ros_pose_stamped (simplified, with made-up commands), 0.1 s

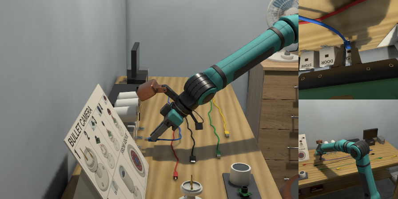R 664 581 48, 61 24 -75, -37 93 0, 14. Base. Camera 117 1820 617, 40 -86 -31, -91 -42 1
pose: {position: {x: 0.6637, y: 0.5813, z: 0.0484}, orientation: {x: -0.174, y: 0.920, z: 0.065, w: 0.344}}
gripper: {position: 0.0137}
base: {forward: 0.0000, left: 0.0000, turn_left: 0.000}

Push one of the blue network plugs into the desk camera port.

pose: {position: {x: 0.6892, y: 0.5841, z: 0.0475}, orientation: {x: -0.174, y: 0.920, z: 0.066, w: 0.344}}
gripper: {position: 0.0000}
